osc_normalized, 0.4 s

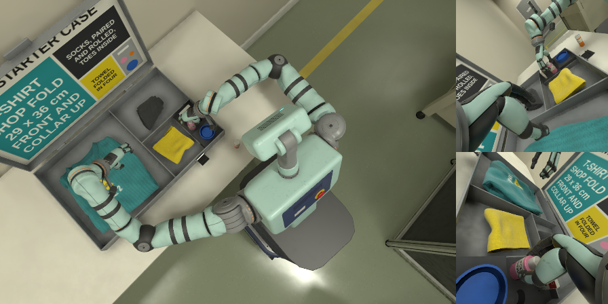R 519 126 75, 0 1 -100, 63 78 0, 25, tips 13 21 104, 18 59 105, 3 60 105. L 531 403 168, 6 -14 -99, -40 90 -15, 47, tips 12 -10 104, 18 -69 105, 3 -70 105. Base. Camera 106 271 1220, 19 -16 -97, -64 -77 0

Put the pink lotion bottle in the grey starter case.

[0.005, 0.002, -0.023, 0.000, 0.000, 0.000, 0.73, 0.000, 0.000, 0.000, 0.000, 0.000, 0.000, 0.000, 0.000, 0.000, 0.000, 0.000, 0.000, 0.000, 0.000, 0.000, -0.17, 0.000, 0.000, 0.000, 0.000, 0.000, 0.000, 0.000, 0.000, 0.000, 0.000, 0.000, 0.000]
